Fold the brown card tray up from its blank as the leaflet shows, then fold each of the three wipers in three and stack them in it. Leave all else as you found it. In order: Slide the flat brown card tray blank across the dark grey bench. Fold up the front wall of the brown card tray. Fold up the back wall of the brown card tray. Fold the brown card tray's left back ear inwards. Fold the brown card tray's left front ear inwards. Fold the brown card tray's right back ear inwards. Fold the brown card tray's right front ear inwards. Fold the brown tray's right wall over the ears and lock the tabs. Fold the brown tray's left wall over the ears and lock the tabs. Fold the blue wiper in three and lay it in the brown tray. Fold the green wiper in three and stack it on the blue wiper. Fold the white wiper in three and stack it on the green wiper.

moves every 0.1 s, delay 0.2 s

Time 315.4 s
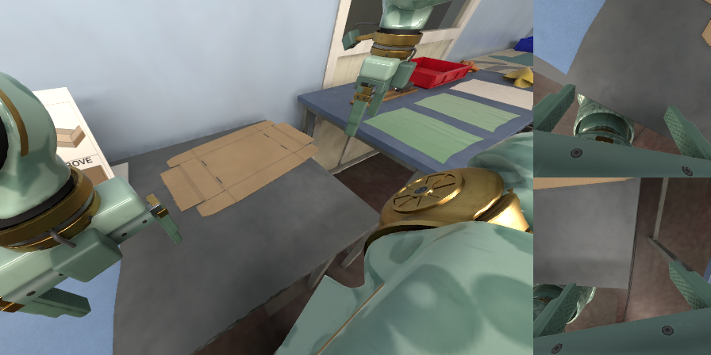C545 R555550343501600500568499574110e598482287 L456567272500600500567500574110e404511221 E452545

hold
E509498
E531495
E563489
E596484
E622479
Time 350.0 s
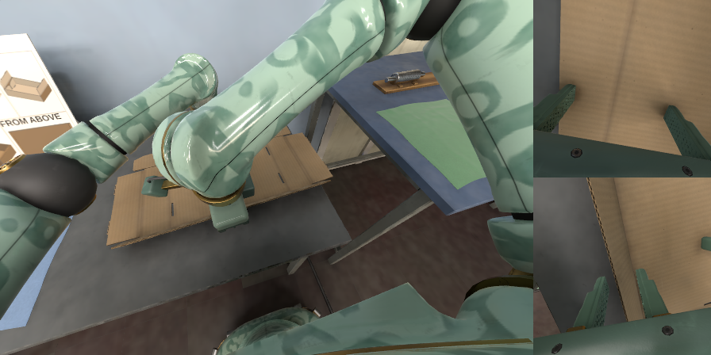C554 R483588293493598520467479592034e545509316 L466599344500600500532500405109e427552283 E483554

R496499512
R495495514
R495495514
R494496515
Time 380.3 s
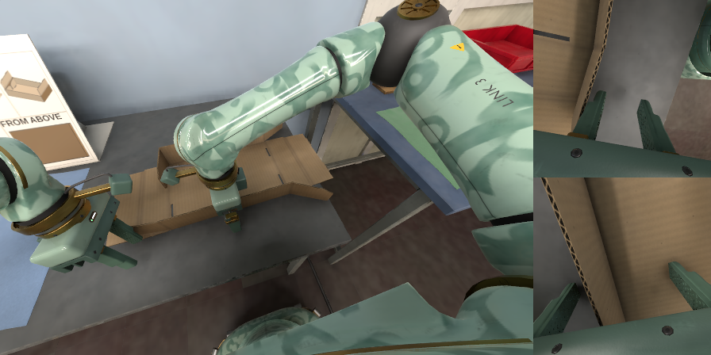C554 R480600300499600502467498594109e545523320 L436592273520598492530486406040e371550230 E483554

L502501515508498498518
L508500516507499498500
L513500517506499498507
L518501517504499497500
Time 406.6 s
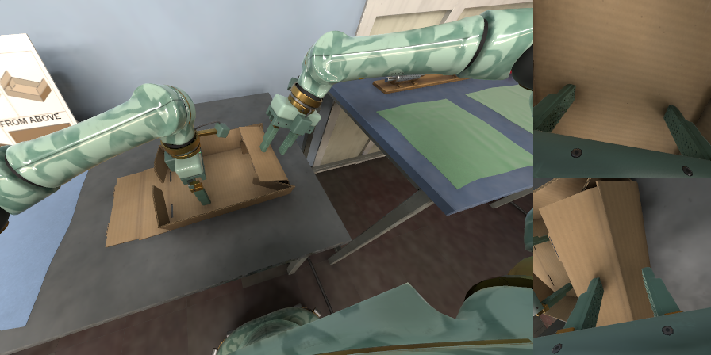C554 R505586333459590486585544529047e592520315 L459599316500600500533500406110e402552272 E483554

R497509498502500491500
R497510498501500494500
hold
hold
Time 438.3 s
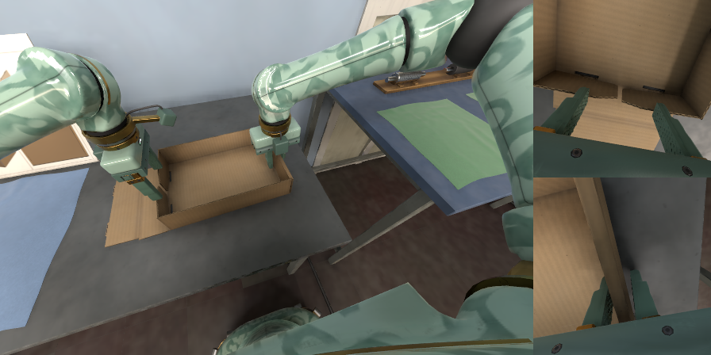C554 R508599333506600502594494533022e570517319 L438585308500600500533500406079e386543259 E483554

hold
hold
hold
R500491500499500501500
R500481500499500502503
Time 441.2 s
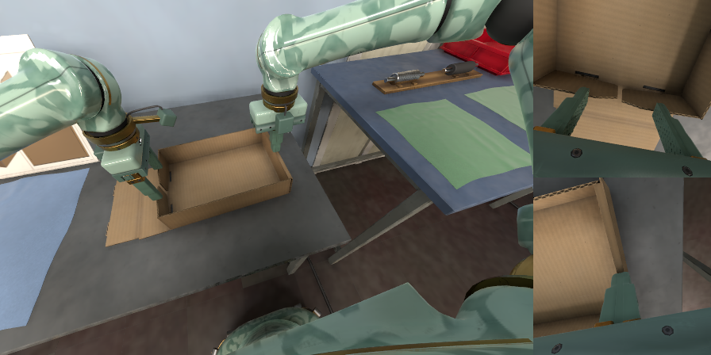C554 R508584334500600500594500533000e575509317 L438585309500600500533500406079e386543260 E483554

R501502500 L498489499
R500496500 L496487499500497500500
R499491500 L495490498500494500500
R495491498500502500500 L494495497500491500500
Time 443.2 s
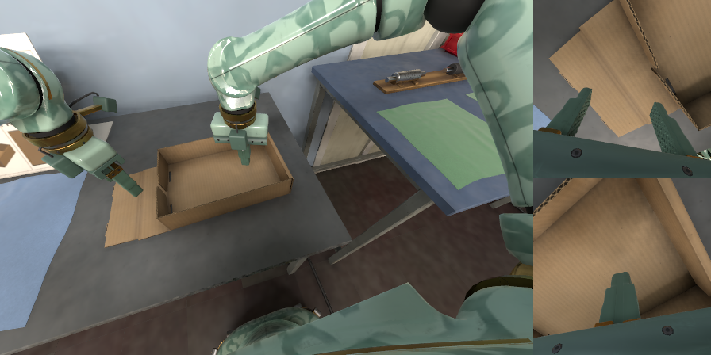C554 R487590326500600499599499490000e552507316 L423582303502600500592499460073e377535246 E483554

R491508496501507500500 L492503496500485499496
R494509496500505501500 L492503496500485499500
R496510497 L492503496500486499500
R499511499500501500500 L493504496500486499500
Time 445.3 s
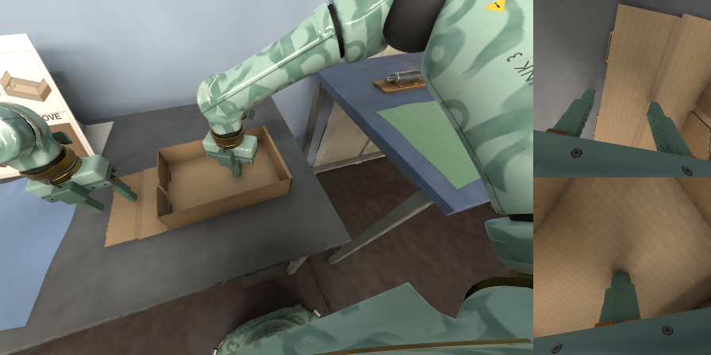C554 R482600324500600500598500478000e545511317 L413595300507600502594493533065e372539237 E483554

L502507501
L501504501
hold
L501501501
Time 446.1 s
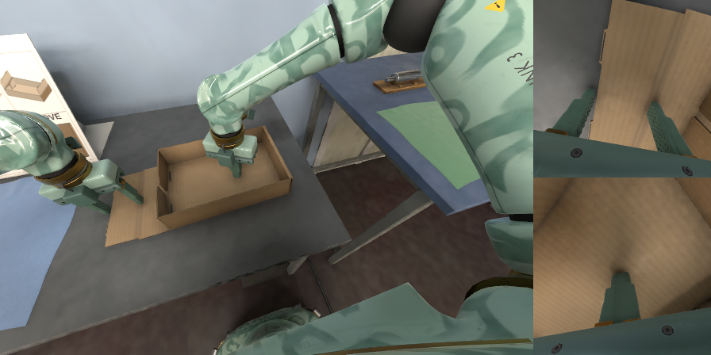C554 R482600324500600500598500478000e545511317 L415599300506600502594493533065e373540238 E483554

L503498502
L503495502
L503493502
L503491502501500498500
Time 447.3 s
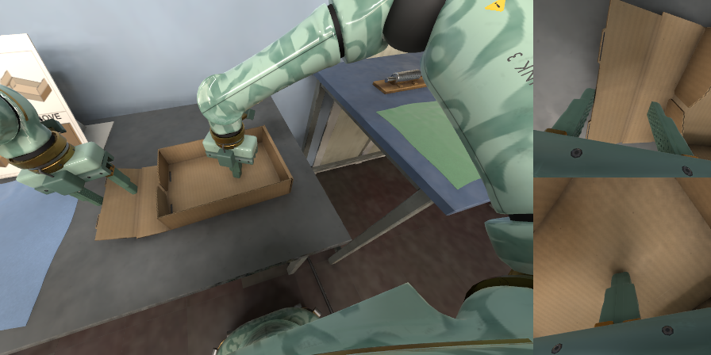C554 R482600324500600500598500478000e545511317 L418586301513599504593487533066e373535238 E483554

L514481506503500492500
L514485506502500493500
L511488505502500495500
L506493503501500497500
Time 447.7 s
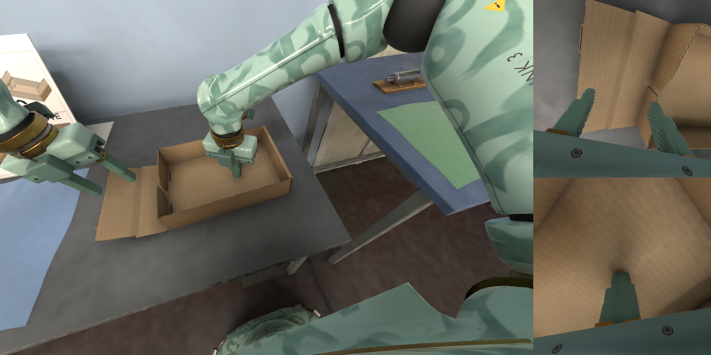C554 R482600324500600500598500478000e545511317 L423577303523597508592476532065e373533238 E483554

L502498501
hold
hold
hold
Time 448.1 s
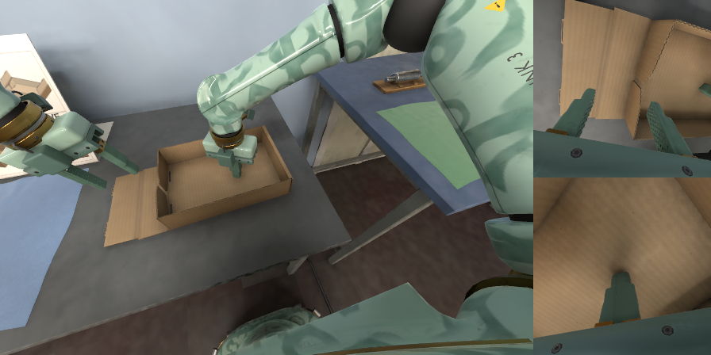C554 R482600324500600500598500478000e545511317 L425575304526596509591473532065e373533239 E483554

hold
L499501501
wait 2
L496505500500500501500
L493509499499500502500
L492512497498500503500
L491514497498500504500
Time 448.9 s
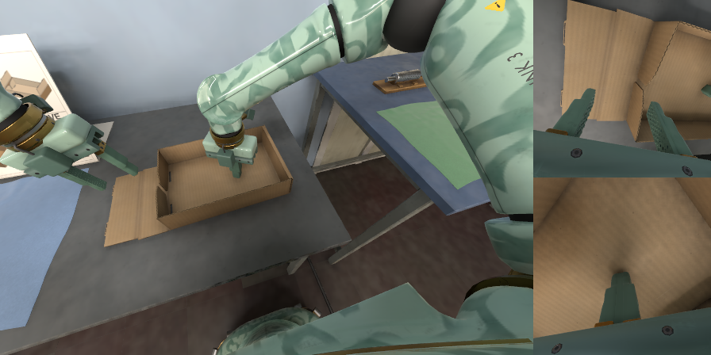C554 R482600324500600500598500478000e545511317 L424577304525597508591474532065e373533238 E483554

L490515497499500505500
L489517497499500505500
L488517496498500505500
L488518496498500505500
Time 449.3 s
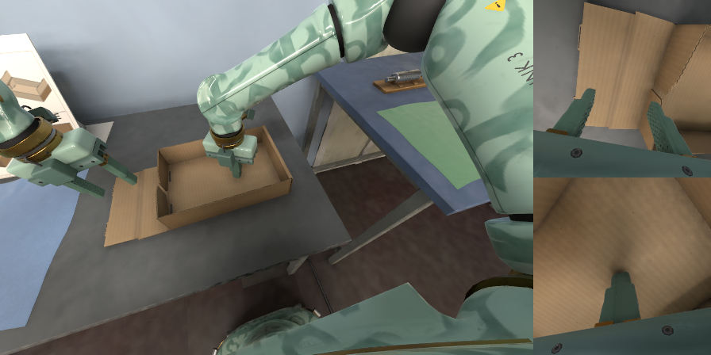C554 R482600324500600500598500478000e545511317 L419584302518598506593481533065e373535237 E483554

L488517496498500505500
L489516497498500505505
L493516498499500505500
L499516500499500504509
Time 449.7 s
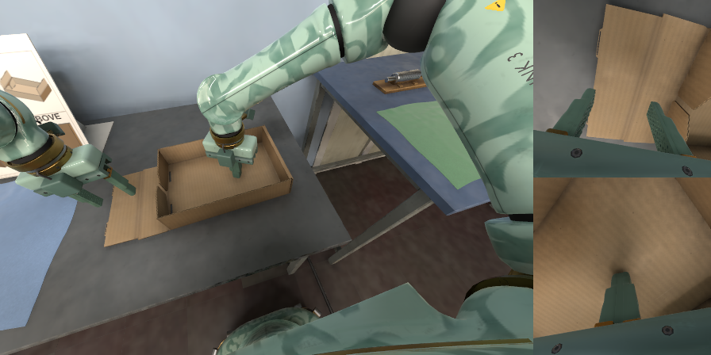C554 R482600324500600500598500478000e545511317 L414591300510599503594489533066e372538236 E483554

L502513501
L503511502499500501500
L503510501
L502509501
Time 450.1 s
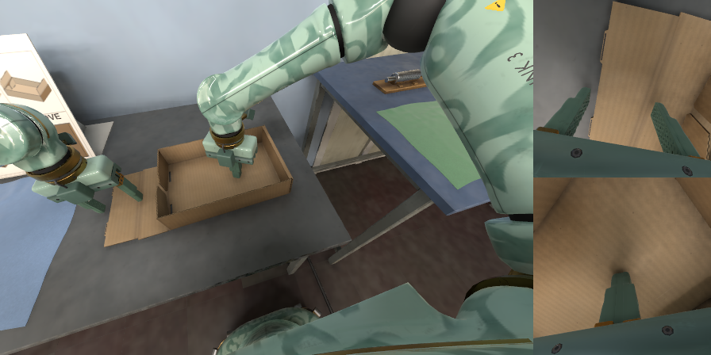C554 R482600324500600500598500478000e545511317 L415597300506600502594493533075e373540238 E483554

hold
hold
L500503500500500500500
hold
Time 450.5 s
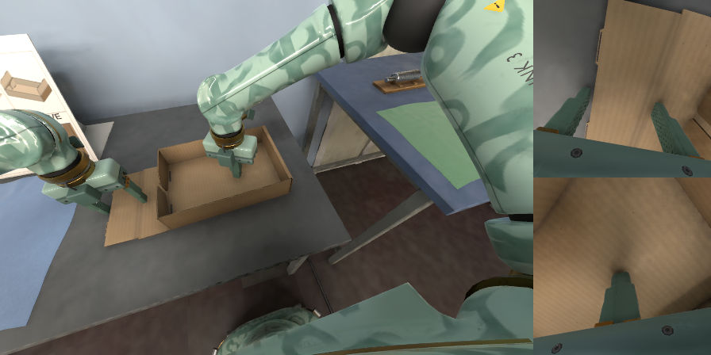C554 R482600324500600500598500478000e545511317 L415599301506600502594494533075e373540239 E483554

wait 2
L501502501
L502501502
L504501502
L504501502
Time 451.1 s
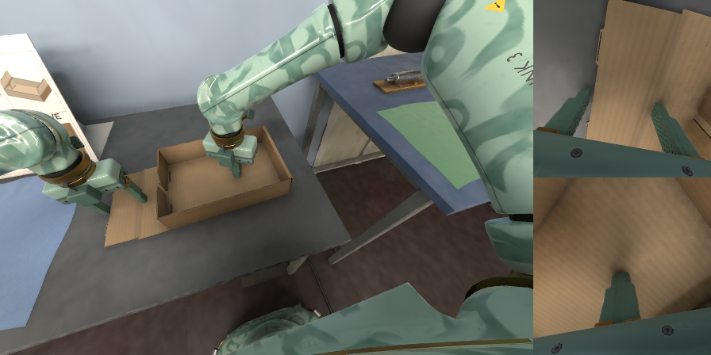C554 R482600324500600500598500478000e545511317 L415599301505600502594495534076e374540239 E483554

L504501502
L504501502
L504501502
hold
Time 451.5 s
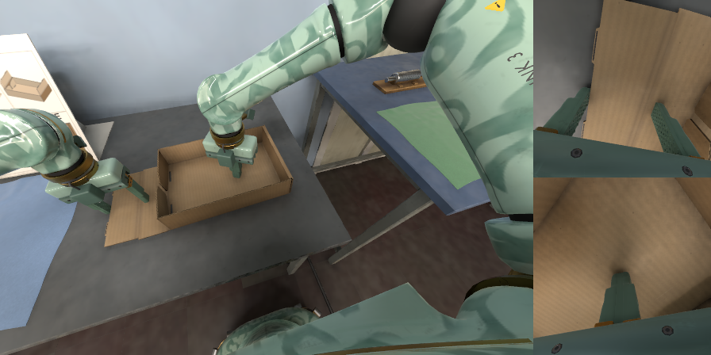C554 R482600324500600500598500478000e545511317 L416599301505600501594495534077e374540240 E483554

hold
L503500502
L503499502
L503498502
L503496501
L502495501
L502495502
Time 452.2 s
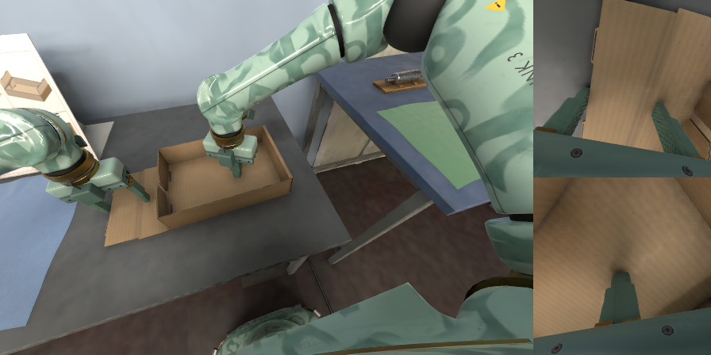C554 R482600324500600500598500478000e545511317 L416598301505600501594495534077e374540240 E483554

L503495502
L502494502
L502494502
L502494502
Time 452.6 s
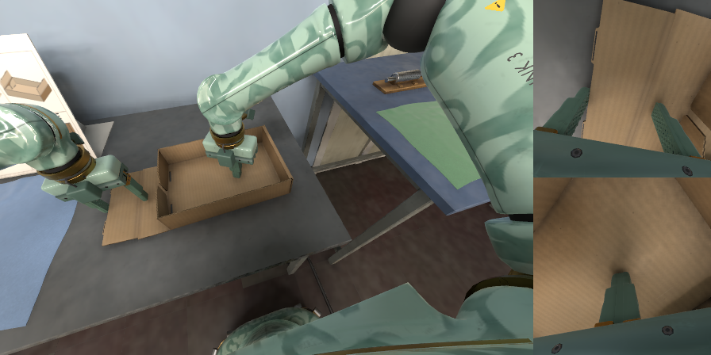C554 R482600324500600500598500478000e545511317 L416596301505600501594495534077e374539240 E483554

hold
hold
hold
L502497502
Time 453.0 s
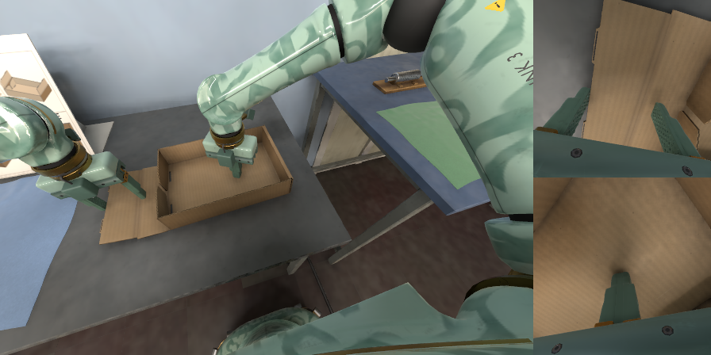C554 R482600324500600500598500478000e545511317 L416595301505600501594495534076e374538240 E483554

L503493502
L503491502
L504490502
L505489503
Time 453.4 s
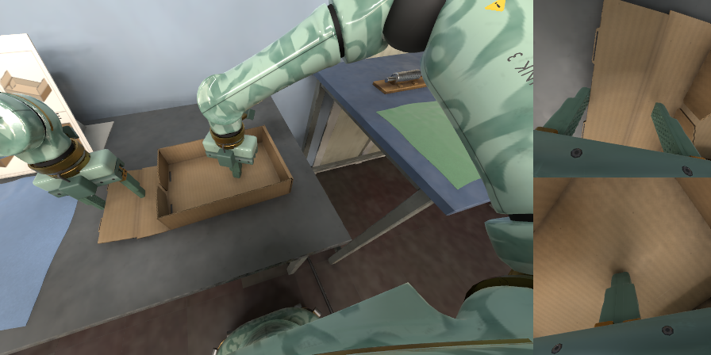C554 R482600324500600500598500478000e545511317 L417592301505600501594495534076e374537241 E483554

L505487503501501498500
L506486503
L506486503501500498500
L507486504501500497500
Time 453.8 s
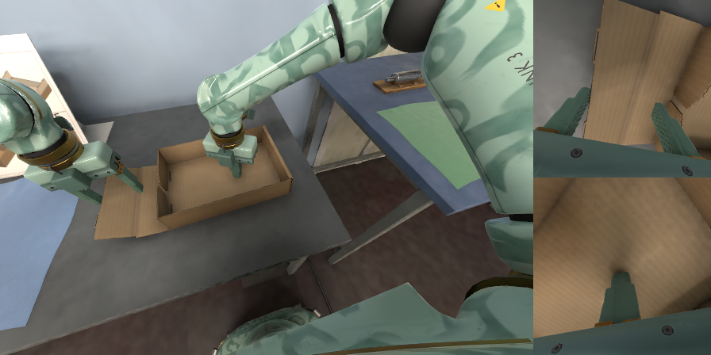C554 R482600324500600500598500478000e545511317 L419587302506600502594493533076e374534241 E483554

L508486504501500497500
L509485505501500497500
L510486505502501496500
L511487505502501496500
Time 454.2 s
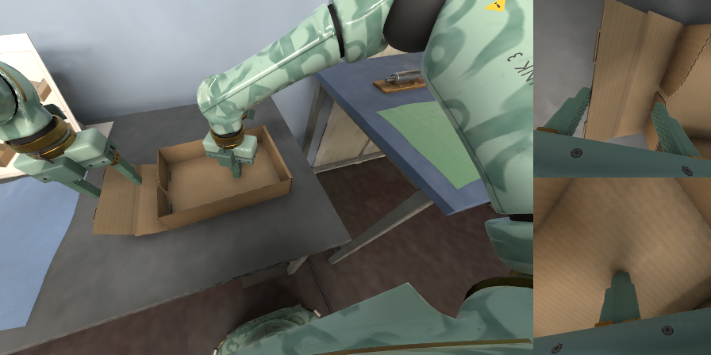C554 R482600324500600500598500478000e545511317 L422581303510599503594490534076e375532243 E483554

L511487505501500496500
L512489505501500497500
L511492505501500497500
L507495503
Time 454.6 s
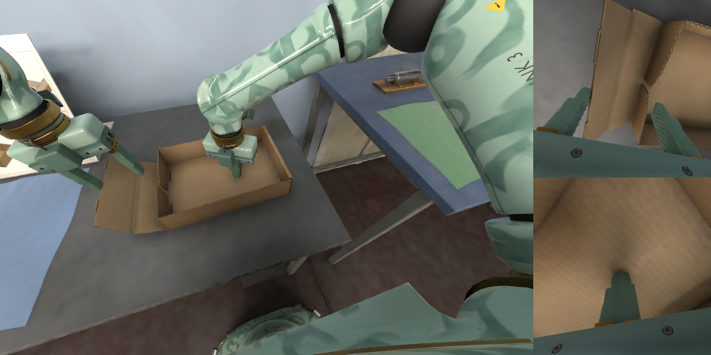C554 R482600324500600500598500478000e545511317 L426575304515599505593485533076e376530244 E483554

L503498502
hold
hold
L496502499501500499497
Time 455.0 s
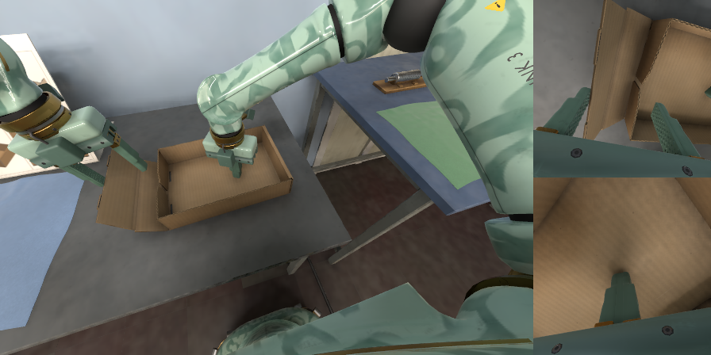C554 R482600324500600500598500478000e545511317 L428574305516599505593483533076e377529245 E483554

L490504497
L486506496500500499497
L484506495500500498487
L483507495501500497500
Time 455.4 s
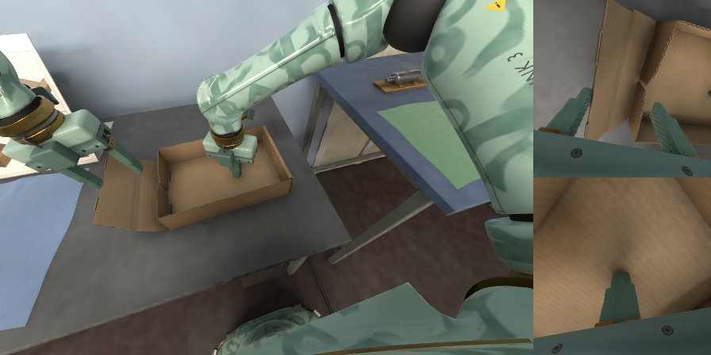C554 R482600324500600500598500478000e545511317 L424575304517598506593482533070e375531241 E483554

L482507494501500497487
L480508493501500497500
L479509493501500496488
L479510493501500496500
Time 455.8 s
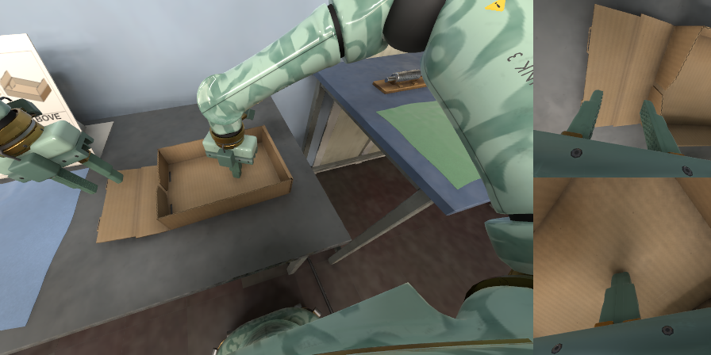C554 R482600324500600500598500478000e545511317 L416578301521597508592477532047e371534233 E483554

L478509494501500496487
L479510494501500496500
L481513494501500496489
L483514495501500496500
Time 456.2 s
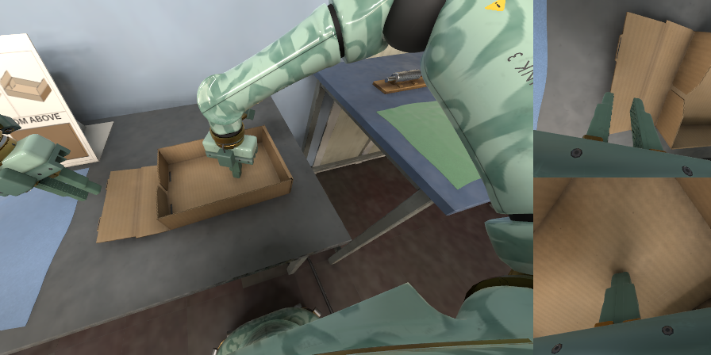C554 R482600324500600500598500478000e545511317 L407583298528596509590471532022e369537224 E483554

L486514495501500496500
L493516497501500497500
L498518500501500498500
L500516501501500498500
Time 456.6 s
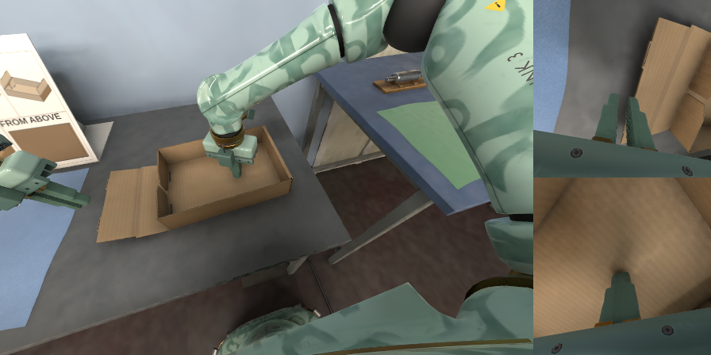C554 R482600324500600500598500478000e545511317 L401589296533594511588465531011e368540219 E483554

L500513500501499499503
L500508500
L501503501500500500497
hold
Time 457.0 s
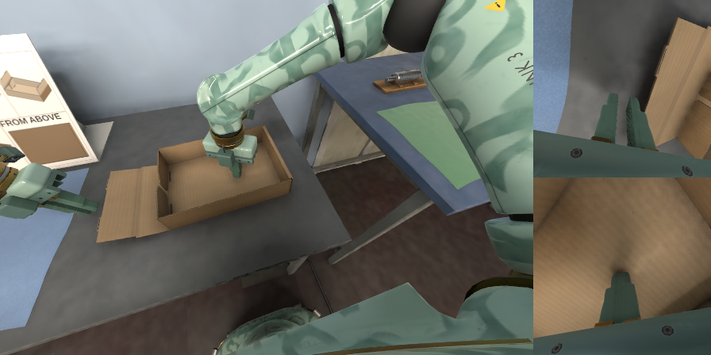C554 R482600324500600500598500478000e545511317 L401595296535593512588463531014e368542218 E483554

hold
hold
hold
hold
hold
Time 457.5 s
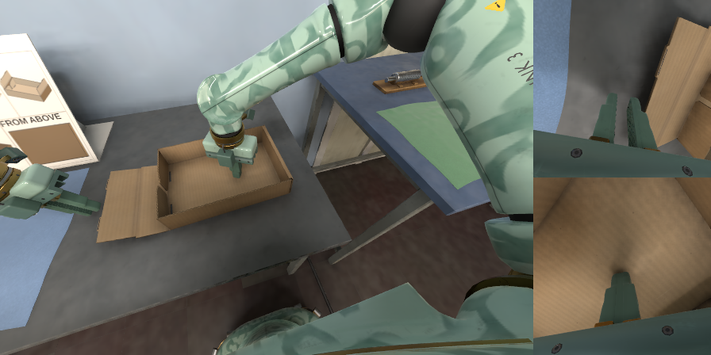C554 R482600324500600500598500478000e545511317 L401595296535593512588463531009e368542218 E483554

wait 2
L504505502
L508509503500500499503
L510508504500500499503
L509503504
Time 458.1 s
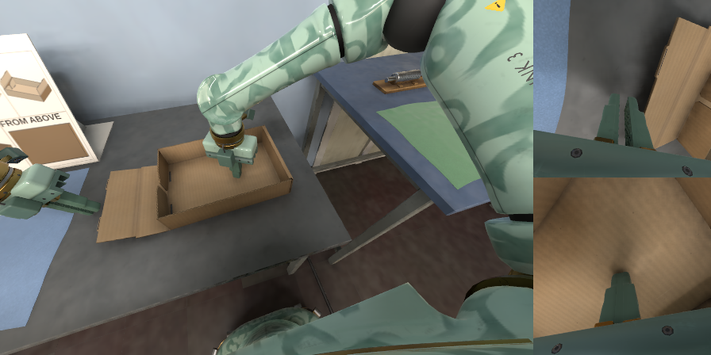C554 R482600324500600500598500478000e545511317 L402596296535593512588463531008e368543219 E483554

L507496503
L505491502
L504488502500500499500
L506486503500500498500
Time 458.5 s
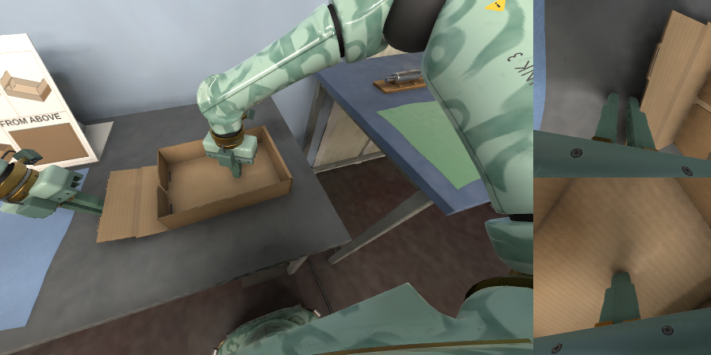C554 R482600324500600500598500478000e545511317 L406596297535593512587462531011e368543221 E483554

L508485504501500497500
L509486504501500497503
L509487504501500497503
L510487504501500497504
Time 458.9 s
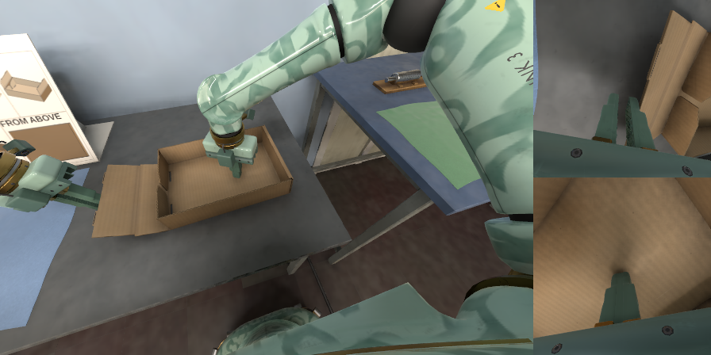C554 R482600324500600500598500478000e545511317 L408590298538591513586460531011e368541222 E483554

L511488505501500496500
L511489505501500496504
L510489505501500497500
L510489505501500497508
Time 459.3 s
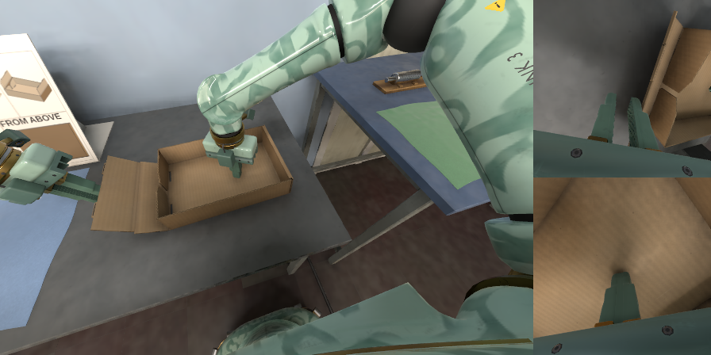C554 R482600324500600500598500478000e545511317 L413584300543589515584455530020e369540223 E483554

L511491505501500496500
L512493505501500496508
L512495505501500497500
L511496504501500497500
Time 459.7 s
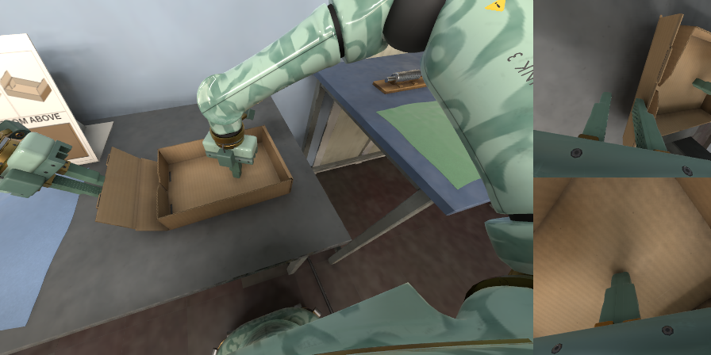C554 R482600324500600500598500478000e545511317 L417579301547587516582450529035e369540225 E483554

L507498503501500498500
hold
hold
L503499501500500498505
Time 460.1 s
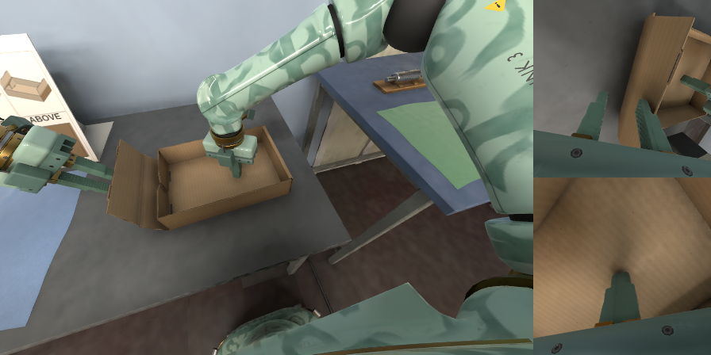C554 R482600324500600500598500478000e545511317 L421578303550585517580447528035e369540226 E483554

L506498503501500497510
L507497503501500497500
L508496503501500497505
L510498504501500497500
